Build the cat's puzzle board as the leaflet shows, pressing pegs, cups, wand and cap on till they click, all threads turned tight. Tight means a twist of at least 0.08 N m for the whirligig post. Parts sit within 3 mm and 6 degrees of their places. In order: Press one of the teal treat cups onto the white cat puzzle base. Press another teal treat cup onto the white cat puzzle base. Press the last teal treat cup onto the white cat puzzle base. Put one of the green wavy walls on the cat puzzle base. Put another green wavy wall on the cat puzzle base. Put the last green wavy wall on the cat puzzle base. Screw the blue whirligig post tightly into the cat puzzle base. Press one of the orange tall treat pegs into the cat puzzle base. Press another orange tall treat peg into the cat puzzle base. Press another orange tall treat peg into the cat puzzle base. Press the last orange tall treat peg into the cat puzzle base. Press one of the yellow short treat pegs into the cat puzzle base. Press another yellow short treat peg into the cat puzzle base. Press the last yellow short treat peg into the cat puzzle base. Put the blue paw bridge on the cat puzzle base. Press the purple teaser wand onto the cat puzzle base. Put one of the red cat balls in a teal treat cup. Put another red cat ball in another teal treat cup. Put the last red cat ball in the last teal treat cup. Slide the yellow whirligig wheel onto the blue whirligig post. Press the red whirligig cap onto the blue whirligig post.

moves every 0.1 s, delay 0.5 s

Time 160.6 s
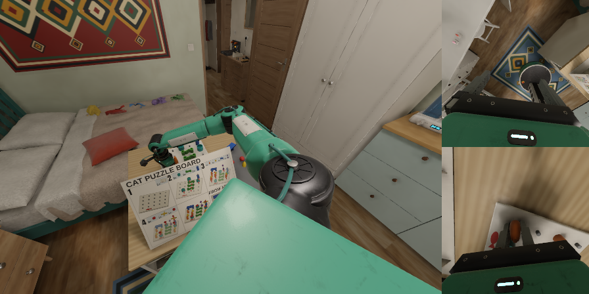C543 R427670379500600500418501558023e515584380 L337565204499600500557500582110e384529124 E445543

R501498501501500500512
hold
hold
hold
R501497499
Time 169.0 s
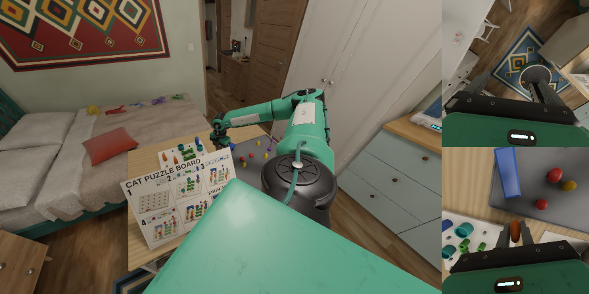C543 R492657405500600500580500440022e572566375 L337565203499600500557500582110e384529124 E445543

R500504499
hold
hold
hold
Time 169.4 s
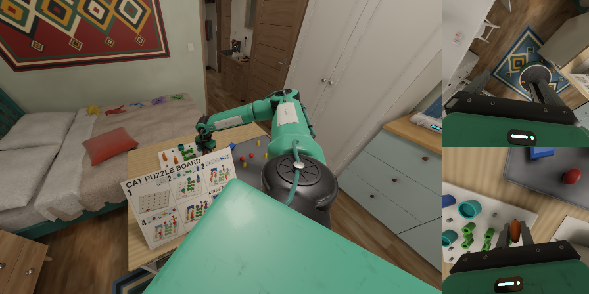C543 R478662402500600500581500442022e560568380 L338565203499600500557500582110e384529124 E445543

R501504498
R501508498
R501507499
R501503499
R501501499
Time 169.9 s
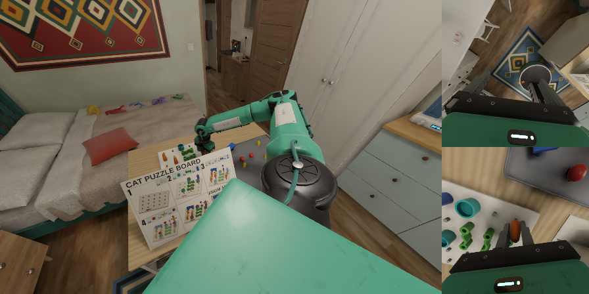C543 R478663402500600500581500442022e559569380 L337565203499600500557500582110e384529124 E445543

R501501500
hold
hold
hold
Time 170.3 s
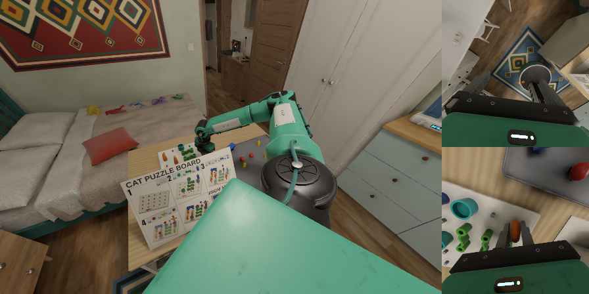C543 R478665401500600500581500442022e558569380 L337565203499600500557500582110e384529124 E445543

R501502499
R501504500
R501505500
R500505499
R501506499
R501509500
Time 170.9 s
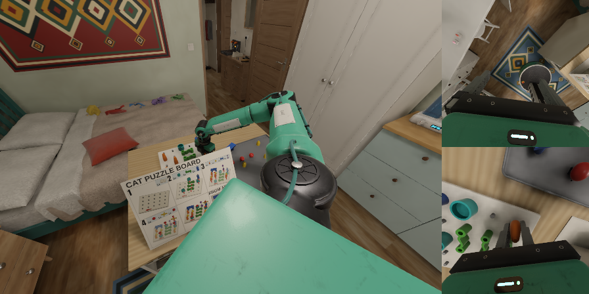C543 R478665401500600500581500442022e558570380 L337565203499600500557500582110e384529124 E445543

R501507500
hold
hold
hold
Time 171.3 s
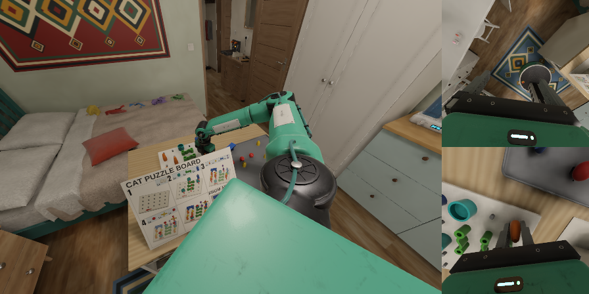C543 R478667402500600500581500442023e558570380 L337565203499600501557500582110e384529124 E445543

R501508500
R501512500
R501514500
R501513500
hold
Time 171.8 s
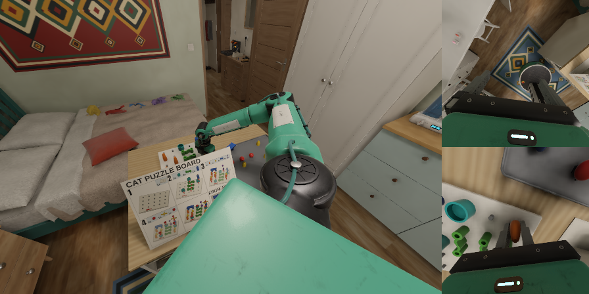C543 R478668402500600500581500442022e557571380 L337565204499600501557500582110e384529124 E445543

hold
hold
R501507500
R501504500
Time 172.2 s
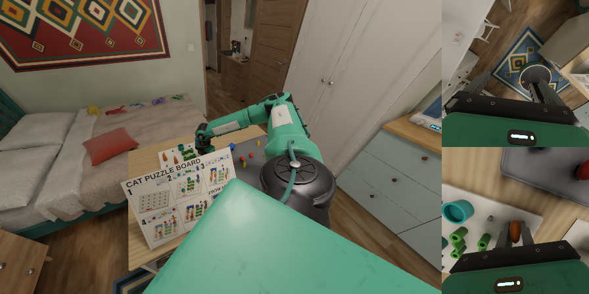C543 R477670402500600500581500442023e556571381 L337565204499600501557500582110e384529125 E445543

R501501500
R501499500
hold
hold
R501499500500500500512
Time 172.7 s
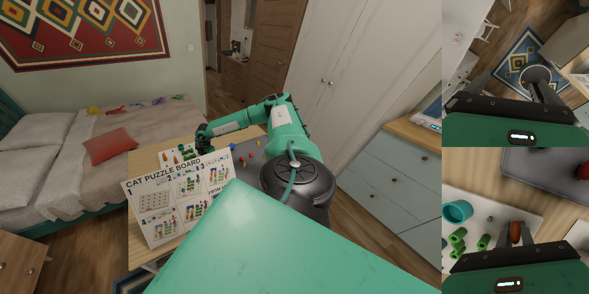C543 R478670402500600500581500442023e556571381 L337565204499600501557500582110e384529125 E445543

hold
hold
hold
R500497499
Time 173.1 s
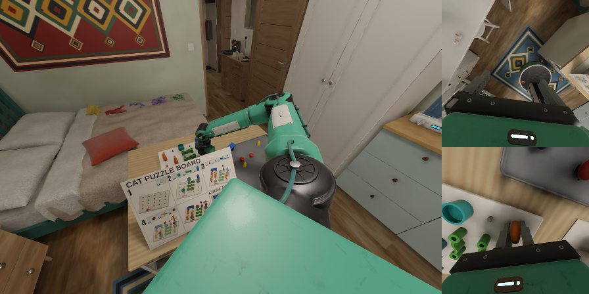C543 R478670401500600500581500442023e557571380 L337565203499600500557500582110e384529124 E445543

R500490499
R501479499
R501466499
R505462502
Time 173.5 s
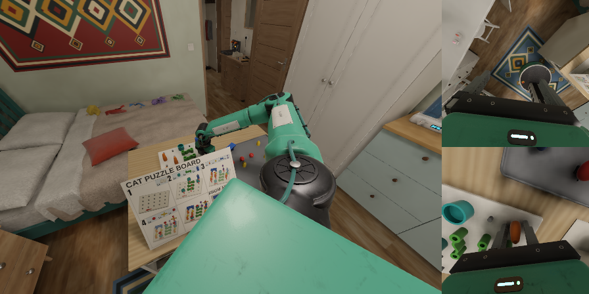C543 R478670402500600500581500442035e557571380 L337565203499600500557500582110e384529124 E445543

R512466505500499500500
R527476508500497500503
R544484511500495500500
R556492509500494500500
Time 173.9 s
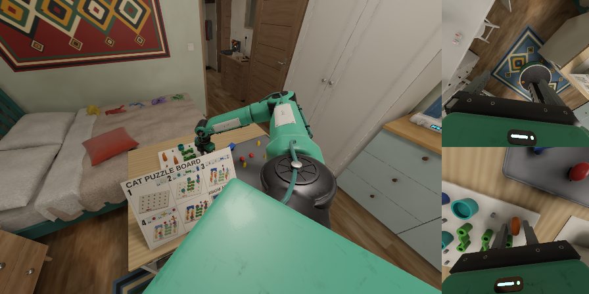C543 R478660401500600500581500442035e560569379 L337565203499600500557500582110e384529124 E445543

R561498504500493500500
R562503497500493500500
R561508489500493500500
R556512482500494500500e539494470 Le499499502
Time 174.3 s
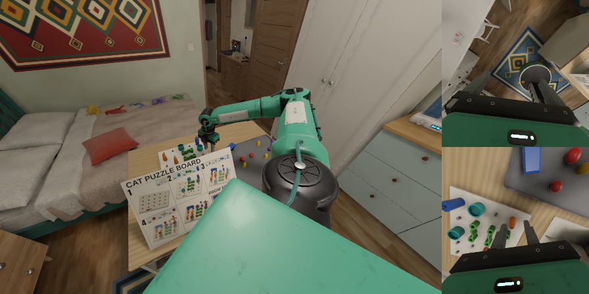C543 R489648405500600500584500446038e573564375 L337565203499600500557500582110e384529124 E445543

R551517477500495499500e532495472
R540522478500496500500e524496478
R527524482500498500500e512497488
R514520489
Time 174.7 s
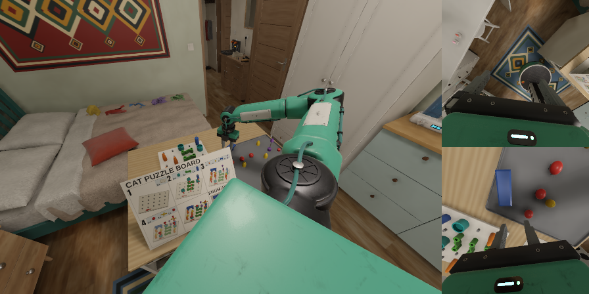C543 R516649404500600500589500455038e592560363 L337565203499600500557500582110e384529124 E445543

R506514495
R501507498
hold
R501501499
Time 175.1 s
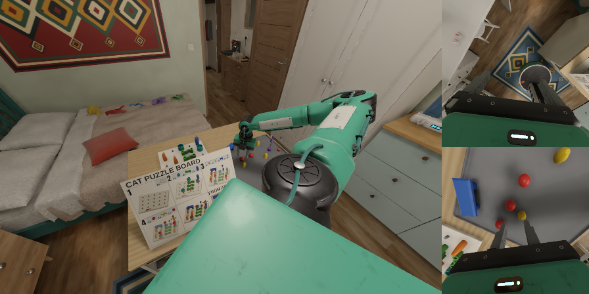C543 R533658395499600500592501460038e603558354 L337565204499600501557500582110e383529124 E445543

hold
hold
R501508499
R501516499
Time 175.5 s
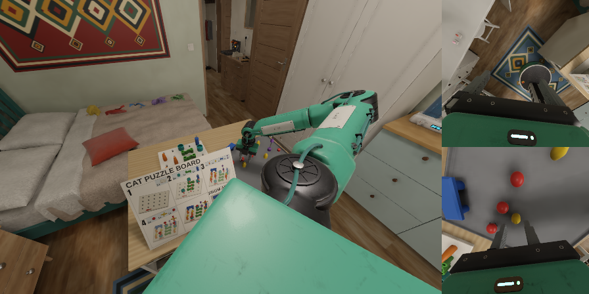C543 R535662394500600500592500460038e603558354 L337565204499600500557500582110e384529124 E445543

R501522499
R501524499
R501517499
R501509499
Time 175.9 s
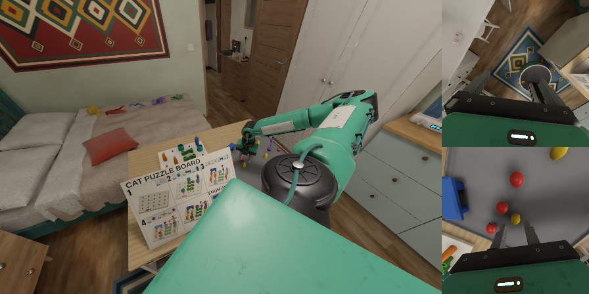C543 R535663394500600500592500460038e602558354 L337565204499600500557500582110e384529124 E445543

hold
R500501499
R500501499500500500462
hold
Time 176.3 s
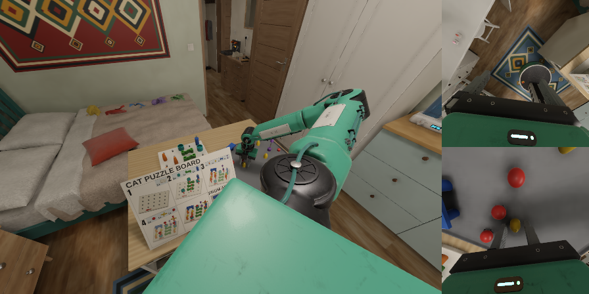C543 R535672394500600500592500460038e598559358 L337565204499600500557500582110e384529124 E445543

hold
hold
hold
hold
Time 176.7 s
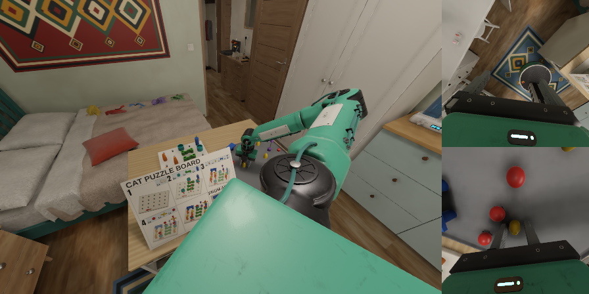C543 R535673394500600500592500460034e598559359 L337565204499600500557500582110e384529124 E445543

R501493500
R500485500
R498475500
R494468502
R480472509500499500500
R464481516
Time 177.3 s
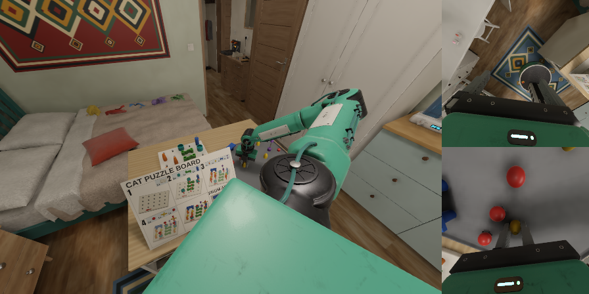C543 R535672394500600500592500460023e598559358 L337565204499600500557500582110e384529124 E445543

R451489520500499500500
R444494520500499500500
R443496518501498500500
R443497516
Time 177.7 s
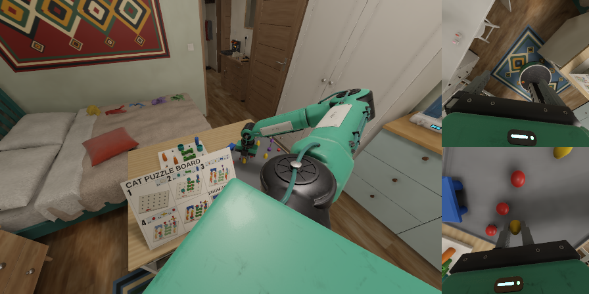C543 R533660395500600500592500460023e600558356 L337565204499600500557500582110e384529124 E445543

R443498514e450508527
R442500512500499500500
R440500511
R441502508500499500500
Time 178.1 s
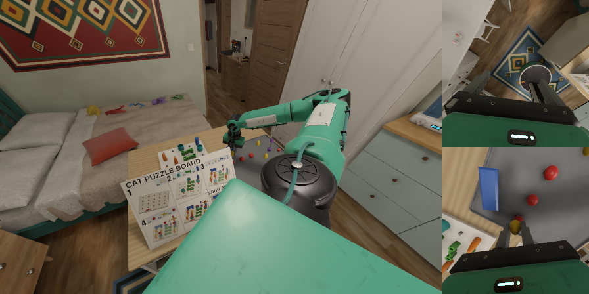C543 R511656404500600500592500462023e584563369 L337565204499600500557500582110e384529124 E445543

R441502506
R441502503501499501500e442505510
R441503500
R440504498
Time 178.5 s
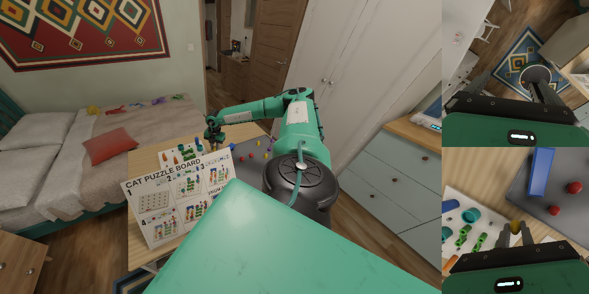C543 R485655411500600500593499464023e561566379 L337565203499600500557500582110e384529124 E445543

R443508494
R448511492500499500500
R460512491
R473513492
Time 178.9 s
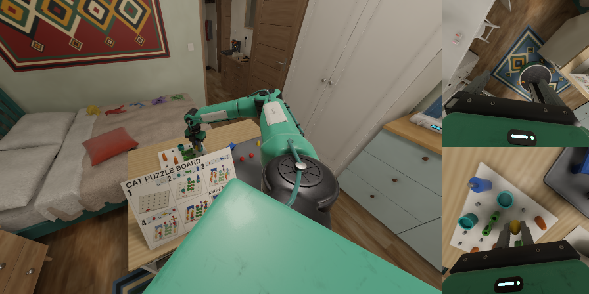C543 R458656413500600500594500465023e537569384 L338564203499600500557500582110e384529124 E445543

R487511495501500501500
R497508497
R501504499
hold
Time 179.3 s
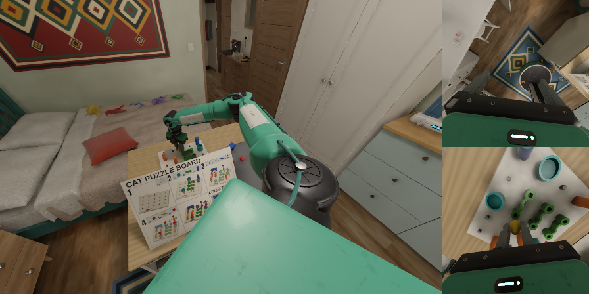C543 R434659411501600499594499466023e515574382 L338564203499600500557500582110e385529124 E445543

hold
R501503500
R501505500
R501505500
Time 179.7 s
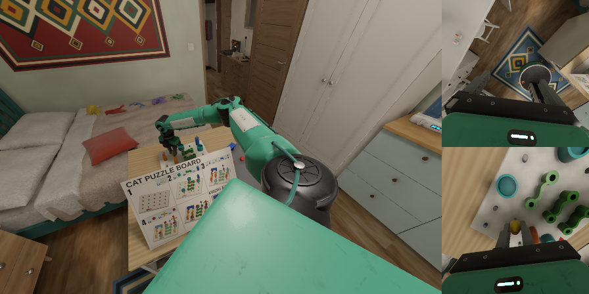C543 R428663409500600500594500466023e511576381 L338564203499600500557500582110e385529124 E445543

R501503500
hold
R501501499
hold
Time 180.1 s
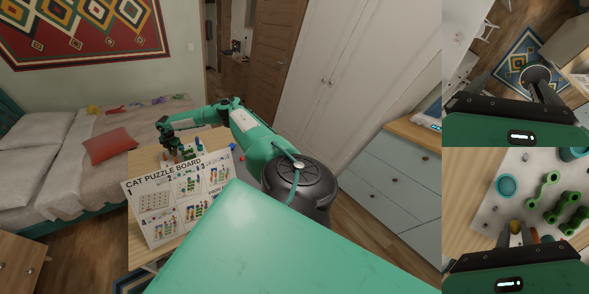C543 R428664409500600500594500466023e510576381 L338564203499600501557500582110e385529124 E445543

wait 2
R501502500
R501503499
R501504499
R501505500
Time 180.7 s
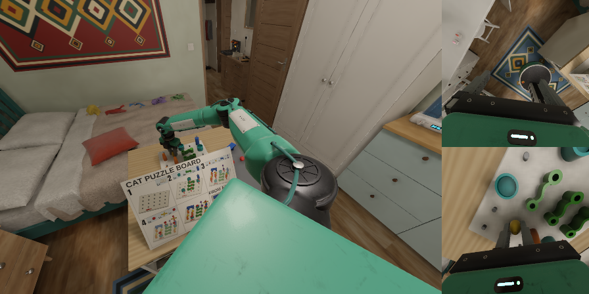C543 R428665409500600500594500466023e510577380 L338564203499600500557500582110e384529124 E445543

R501506500
R501507499
R501507499
hold
hold
